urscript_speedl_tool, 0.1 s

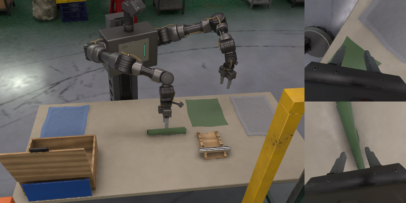R 98 1186 1263, 2 98 -17, 10 -17 -98, 54. L 495 1116 1565, 0 100 0, 52 0 -85, 52. Base. Camera 1259, 1 63 78, 100 -1 0

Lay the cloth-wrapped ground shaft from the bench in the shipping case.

speedl(in_tool([0.015, 0.004, 0.032, 0.00, 0.00, 0.00]), a=5) # right
rq_move(130) # right
speedl(in_tool([0.000, 0.000, 0.000, 0.00, 0.00, 0.00]), a=5) # left
rq_move(135) # left
set_base([0.000, 0.000, 0.00])
